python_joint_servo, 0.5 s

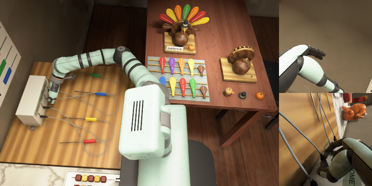R joints 48 69 -38 85 127 -63 -76, 578 -318 35, 50 2 -87, -3 100 0, 1, tips 15 29 90, 18 47 91, 5 38 54. L joints 24 126 20 137 65 -52 169, 453 193 444, 67 -66 -33, -74 -60 -30, 81, tips 13 10 103, 18 -89 104, 3 -89 105. Torso joints 214. Base. Camera 143 246 1069, -1 -53 -85, -100 -6 5
right.servo_j([0.832, 1.212, -0.662, 1.476, 2.217, -1.096, -1.326])
right.gripper.move(0.001)
right.move_thumb(0.015, 0.029, 0.090)
right.move_index(0.018, 0.047, 0.091)
right.move_middle(0.005, 0.038, 0.054)
left.servo_j([0.423, 2.195, 0.347, 2.387, 1.129, -0.899, 2.955])
left.gripper.move(0.081)
left.move_thumb(0.013, 0.010, 0.103)
left.move_index(0.018, -0.089, 0.104)
left.move_middle(0.003, -0.089, 0.105)
torso.move(0.214)
base.move(0.000, 0.000, 0.000)

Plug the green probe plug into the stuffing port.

right.servo_j([0.871, 1.170, -0.670, 1.398, 2.225, -1.133, -1.343])
right.gripper.move(0.000)
right.move_thumb(0.018, 0.050, 0.077)
right.move_index(0.020, 0.029, 0.076)
left.servo_j([0.408, 2.203, 0.351, 2.380, 1.118, -0.890, 2.961])
